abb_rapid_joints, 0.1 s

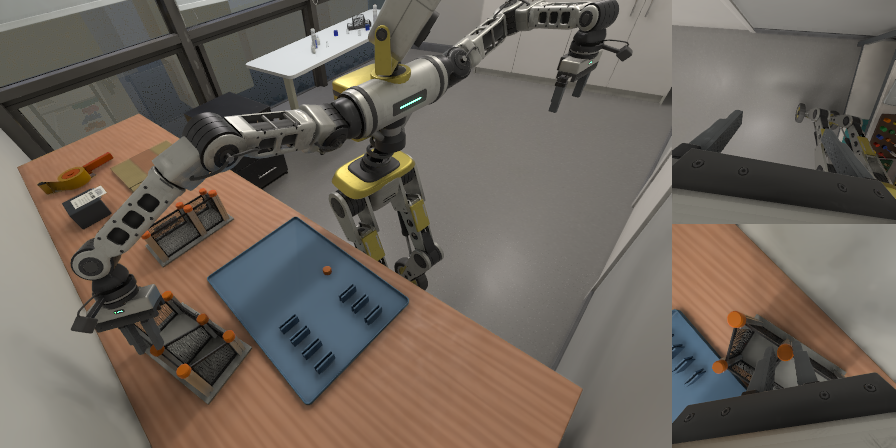R joints -28 119 -78 54 -139 -58 99, 173 -788 973, 31 -13 -94, -38 -92 0, 24. L joints 39 102 -24 116 106 -99 21, 300 431 1069, 0 0 -100, 0 -100 0, 110. Torso joints 416. Base. Camera 676 -583 1551, -63 34 -70, 58 80 -13
T_ROB_R: MoveAbsJ [-27.7,118.8,-77.8,53.9,-139.1,-58.5,99.2], vmax, fine, tool0;
T_ROB_R: g_MoveTo 24.3;
T_ROB_L: MoveAbsJ [39.0,102.5,-24.0,116.3,105.8,-99.4,21.2], vmax, fine, tool0;
T_ROB_L: g_MoveTo 110.0;
Set_torso [416.2];
Set_base [0.0,0.0,0.0];

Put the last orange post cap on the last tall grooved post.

T_ROB_R: MoveAbsJ [-26.1,121.4,-79.8,55.8,-138.9,-60.0,97.8], vmax, fine, tool0;
T_ROB_R: g_MoveTo 42.1;
